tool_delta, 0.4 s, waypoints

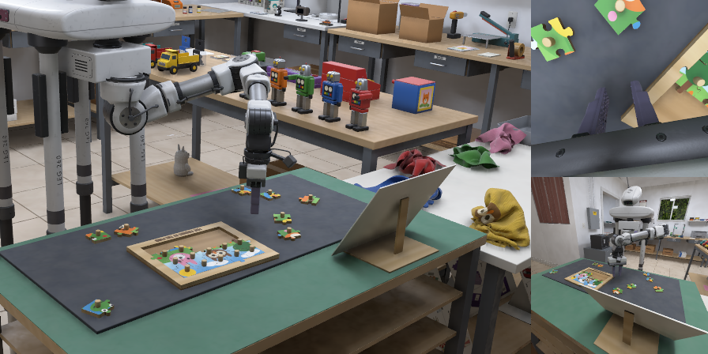R 8 676 1695, 0 100 -1, -2 -1 -100, 30. Base. Camera 750, 2 33 94, 100 -5 0

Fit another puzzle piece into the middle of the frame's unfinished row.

R569426508500500487500
